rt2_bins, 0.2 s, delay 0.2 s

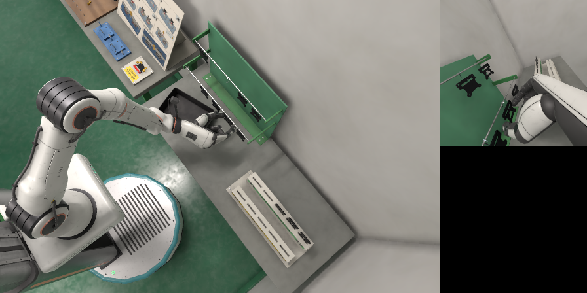R 707 -38 149, 89 -3 -45, -3 -100 2, 28, tips 21 32 177, 22 101 178, 9 61 105, -14 57 94, -30 56 85. Base. Camera 434 -340 1186, 18 22 -96, 79 -61 0

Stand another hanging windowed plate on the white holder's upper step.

0 128 128 128 128 128 128 215 128 131 128 129 126 128 128 128 128 128 128 128 128 128 128 128 128 128
